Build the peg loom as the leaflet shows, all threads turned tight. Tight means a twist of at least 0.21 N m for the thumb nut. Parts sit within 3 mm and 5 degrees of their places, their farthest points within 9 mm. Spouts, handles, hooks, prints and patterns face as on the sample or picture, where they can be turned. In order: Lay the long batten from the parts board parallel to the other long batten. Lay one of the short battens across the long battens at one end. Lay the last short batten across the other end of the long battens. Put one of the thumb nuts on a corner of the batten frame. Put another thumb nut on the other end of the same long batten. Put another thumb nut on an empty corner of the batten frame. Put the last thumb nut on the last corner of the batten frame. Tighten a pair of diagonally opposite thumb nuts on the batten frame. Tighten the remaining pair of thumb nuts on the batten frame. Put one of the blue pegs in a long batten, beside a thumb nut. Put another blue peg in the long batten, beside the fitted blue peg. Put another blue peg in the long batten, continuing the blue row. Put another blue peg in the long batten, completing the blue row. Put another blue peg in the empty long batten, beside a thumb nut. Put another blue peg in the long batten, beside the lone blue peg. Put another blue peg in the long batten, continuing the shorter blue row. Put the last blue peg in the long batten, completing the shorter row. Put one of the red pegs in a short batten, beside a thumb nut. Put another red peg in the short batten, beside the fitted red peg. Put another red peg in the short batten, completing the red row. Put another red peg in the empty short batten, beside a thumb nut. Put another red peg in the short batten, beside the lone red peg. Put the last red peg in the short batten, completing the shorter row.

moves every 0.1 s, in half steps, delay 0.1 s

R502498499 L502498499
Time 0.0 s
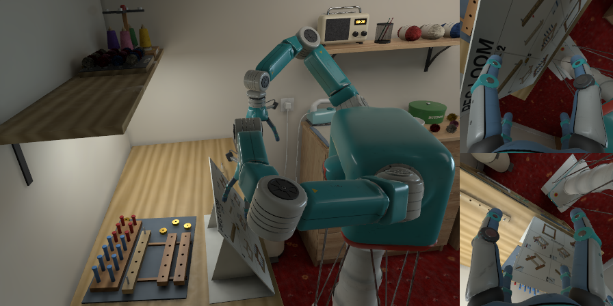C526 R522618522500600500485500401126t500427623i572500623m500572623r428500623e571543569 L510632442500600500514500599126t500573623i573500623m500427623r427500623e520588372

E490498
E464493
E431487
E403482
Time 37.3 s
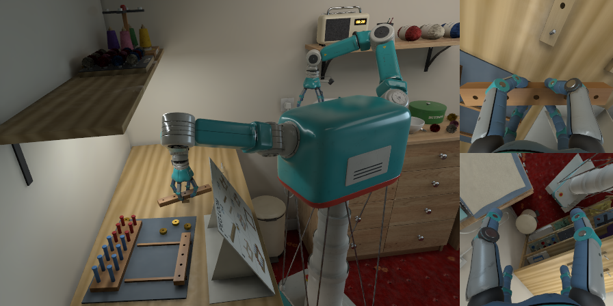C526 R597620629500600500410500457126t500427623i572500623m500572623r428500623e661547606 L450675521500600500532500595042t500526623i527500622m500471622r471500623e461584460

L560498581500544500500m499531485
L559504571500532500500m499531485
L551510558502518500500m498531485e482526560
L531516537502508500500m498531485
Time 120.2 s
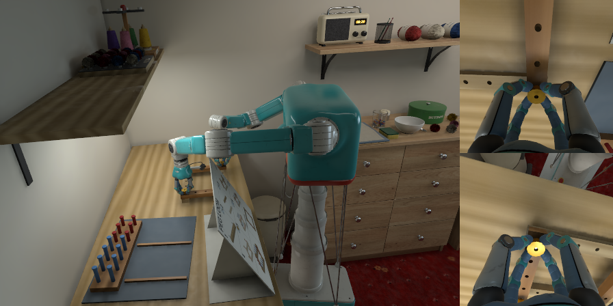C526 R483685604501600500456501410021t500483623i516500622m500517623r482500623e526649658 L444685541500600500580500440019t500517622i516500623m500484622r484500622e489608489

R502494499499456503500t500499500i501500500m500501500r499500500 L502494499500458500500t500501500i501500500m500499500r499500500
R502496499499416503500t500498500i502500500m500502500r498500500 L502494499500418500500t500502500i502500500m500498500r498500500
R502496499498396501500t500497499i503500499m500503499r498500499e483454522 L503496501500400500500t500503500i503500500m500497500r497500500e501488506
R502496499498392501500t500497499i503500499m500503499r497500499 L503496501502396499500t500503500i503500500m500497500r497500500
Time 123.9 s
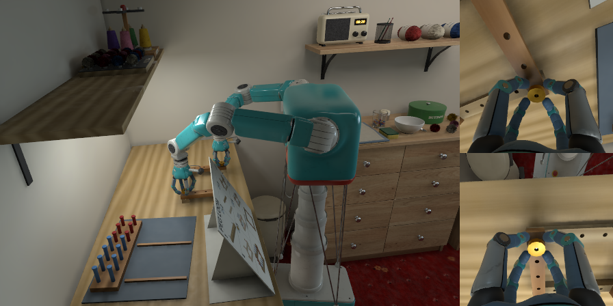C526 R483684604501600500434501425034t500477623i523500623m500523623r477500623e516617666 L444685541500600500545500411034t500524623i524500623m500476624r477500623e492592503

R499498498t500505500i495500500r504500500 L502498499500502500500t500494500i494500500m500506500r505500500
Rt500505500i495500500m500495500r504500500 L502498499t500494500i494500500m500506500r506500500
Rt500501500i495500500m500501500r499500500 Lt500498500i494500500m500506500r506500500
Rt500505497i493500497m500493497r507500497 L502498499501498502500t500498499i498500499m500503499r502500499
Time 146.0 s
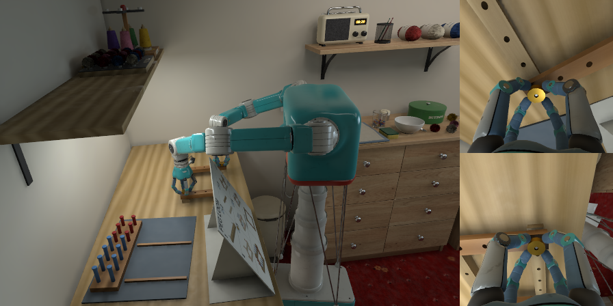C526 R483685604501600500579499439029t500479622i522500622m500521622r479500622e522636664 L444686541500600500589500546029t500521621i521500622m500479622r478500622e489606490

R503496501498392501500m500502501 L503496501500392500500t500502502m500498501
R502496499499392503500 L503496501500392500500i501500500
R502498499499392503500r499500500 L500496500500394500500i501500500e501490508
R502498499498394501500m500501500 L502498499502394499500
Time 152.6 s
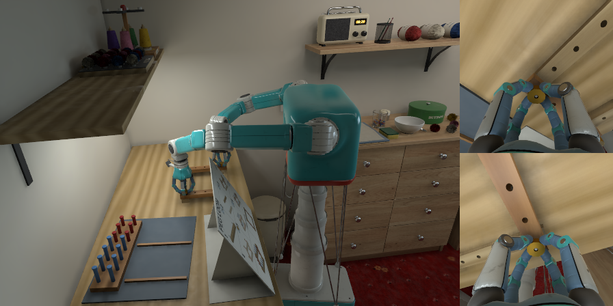C526 R483685604501600500590499543020t500483622i516500622m500517623r483500623e520630665 L444686542500600501498499600019t500516623i516500622m500483622r483500623e489604492

R503496501502556499500i475502485m501473483r529502481 L502496499498554501500
R502496499502556499500i476502485m501473483r529502481 L502496499500554500500
R502496499502556499500i476502485m501473483r529502481 L502496499500556500500
R502496499500556500500i475502485m501473483r529502481 L502496499500556500500
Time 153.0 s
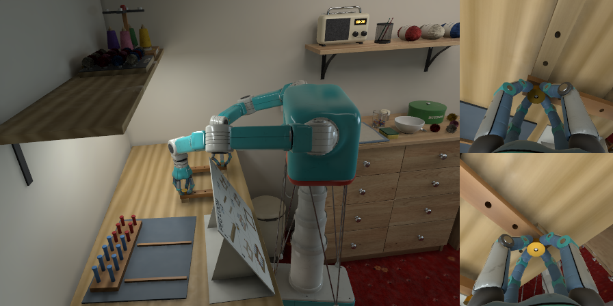C526 R483685604500600500600500503020t500483622i516500622m500517623r483500623e520632665 L444686542500600500538500592019t500516623i516500622m500483622r483500623e489605492

R502496499500556500500i476502485m501473483r529502481 L502496499500556500500
R502498499499554498500i476502485m501473483r529502481e507520497 L502496499500556500500
R502496499501554497500i476502485m501473483r529502481 L502496499501556502500
R502496499502556499500t500520488i474502483m501472482r531502479 L502496499501556502500
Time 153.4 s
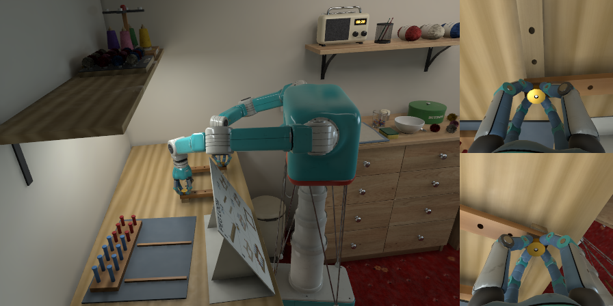C526 R483686604501600500593500463020t500483622i516500622m500517623r483500623e521635664 L444686541500600500573500569019t500516623i516500622m500483622r483500623e489606491

R500496500502556499500t500522486i471502480m501469478r534502476 L502496499500556500500
R503496501500556500500t500524484i468502477m501466475r536502472 L503496501498556501500
R503496501500556500500t500525483i467502475m501464473r537502470 L503496501498556501500
R503496501500558500500i467502475m501464473r537502470 L503494501500556500500
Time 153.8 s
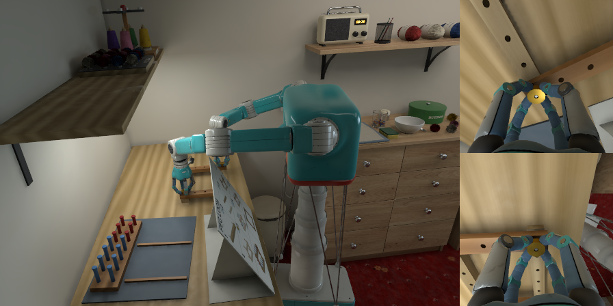C526 R483685604501600500570500429020t500484622i516500622m500517623r483500623e522638664 L443686541500600500594500534019t500516623i516500622m500483622r483500623e489607491

R500496500502558499500i467502475m501464473r537502470 L502494499500556500500
R500496500502554499500i467502475m501464472r537502470 L502496499500552500500
R501496502500542500500i467502475m501464473r537502471 L502496499500540500500
R503496501500528500500i467503475m501464473r537502471 L502496499500528500500
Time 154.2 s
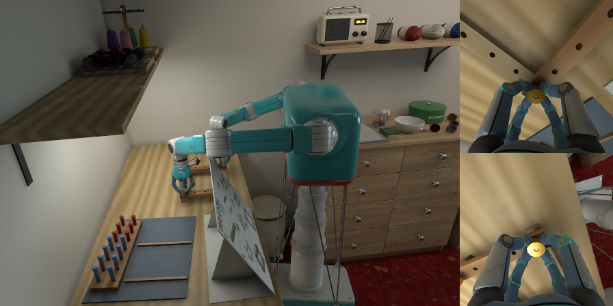C526 R483685604500600501536500407020t500484622i516500622m500517623r483500623e523640663 L443686542500600500600500494019t500516623i516500622m500483622r483500623e489608491

R502496499500488500500i467503475m502464472r537502470 L502496499500488500500
Ri467503475m502464472r537502470
Ri467503475m502464472r537502470
R502496499500500500500i467503475m502464473r537503471
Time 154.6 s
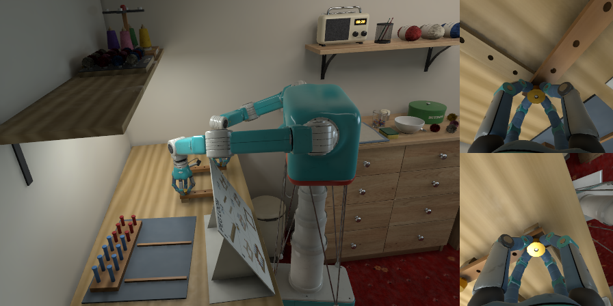C526 R483685604500600500535500406019t500484622i516500622m500517623r483500623e523640663 L444686542500600500600500493019t500516623i516500622m500483622r483500623e489608491

Ri467503475m502464473r537503471
Rt500519489i474503483m502471481r531503479 L502496499501506502500
Rt500517490i476503485m502473483r529503481 L502496499500522500500
Ri476503485m502473483r529503481 L503496501500532500500
Ri475503485m502473482r529503481 L503496501500536500500
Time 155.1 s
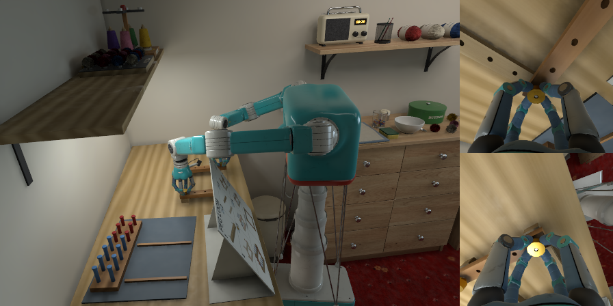C526 R483685604500600501535500406020t500483622i516500622m500517623r483500623e523640663 L443686541500600500599500486019t500516623i516500622m500483622r483500623e489608490

R503496501i475503485m502473482r529503481 L503496501500536500500
Ri475503485m502473482r529503481 L503496501500536500500
Ri475504484m502472482r529503481 L502496499500532500500
Ri475504484m502472482r529503481 L502496499500498500500
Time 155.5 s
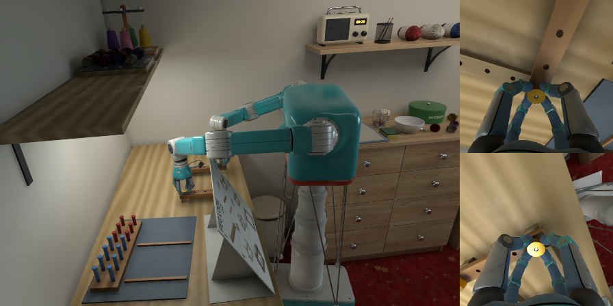C526 R483686604501600500535500406020t500483622i516500622m500517623r483500623e523640663 L443686542500600500592500461019t500516623i516500622m500483622r483500623e489609491

Ri475504484m502472482r529503481
Ri475504484m502472482r529503481
Ri475504484m502472482r529503481
Ri475504484m502472482r529503481
Rt500516491i477502486m502475484r526502483 Lt500476485i469499478m500533476r533499476
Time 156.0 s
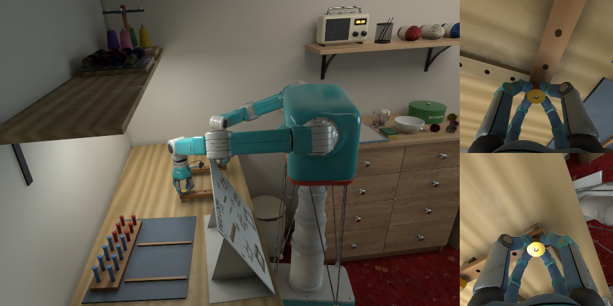C526 R483686604500600500535500406020t500483622i516500622m500517623r483500623e523640663 L443686542501600500593499462019t500516623i516500622m500483623r483500623e489609491

Rt500507497i489502495m501488494r513502494 Lt500489494i484500492m500517491r517500491
Rt500499500i501500500m500500501r500500501 Lt500501500i500500501m500500501r500500501
Rt500498500i502500500m500502500r499500500 L502494499t500502500i501500500m500498500r498500500
R502494499t500497500i503500500m500503500r498500500 Lt500502500i502500500m500497500r498500500
R502486499500492500500t500497500i503500500m500503499r497500499 L503486501500492500500t500503499i503500499m500497499r497500499
R502472499500480500500t500493500i507500500m500507499r492500499 L503472501500480500500t500508499i508500499m500492499r492500499
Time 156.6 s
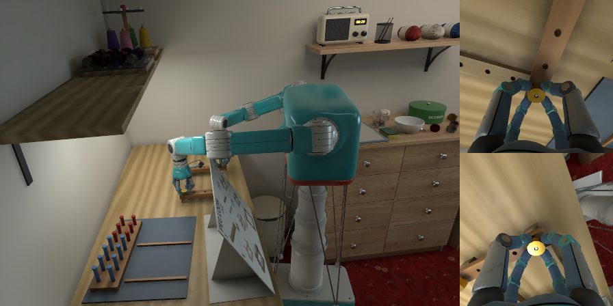C526 R483685604500600500535500407026t500480623i519500623m500520623r480500624e523640663 L443686542501600500593500463026t500519623i519500623m500480623r480500623e489609491

R500470500500470500500t500495500m500507500r493500500 L504468500500470500500t500507500m500494500r493500500
R498474501500462500500t500496500i505500500r495500500 L510476502500464500500i506500500
R492482501498454501500i503500500 L515484504500450500500
R484488503499444503500 L520488507500434500500
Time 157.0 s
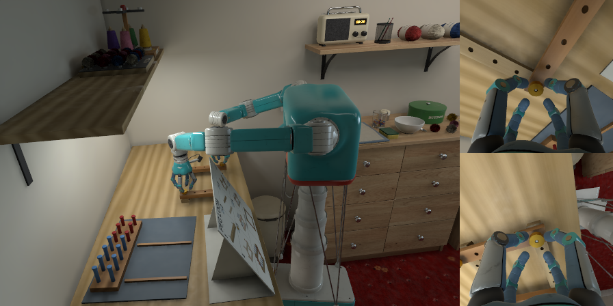C526 R482680604501600501557500418038t500474623i525500623m500526623r474500623e521636663 L445681542500600500599500486038t500526623i526500622m500474623r474500623e489605490

R477492503499430503500 L525492509500422500500m500499500
R474492505501416502500 L531494511500412500500
R471492504501408502500 L531494511500406500500
R471494504498406501500 L531494511501404502500e500478500
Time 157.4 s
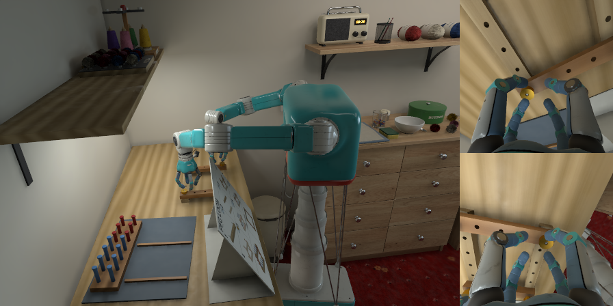C526 R477678605500600501592500460039t500474623i527500623m500527623r473500623e519632663 L450680544500600500589500545039t500526623i527500623m500474623r473500623e489602488

R471498504498408501500 L531494511501404502500e501474502
R471498504499406503500 L531494511500404500500
R470496502499406503500 L532496508502404499500
R470496502499406503500 L532498508502404499500
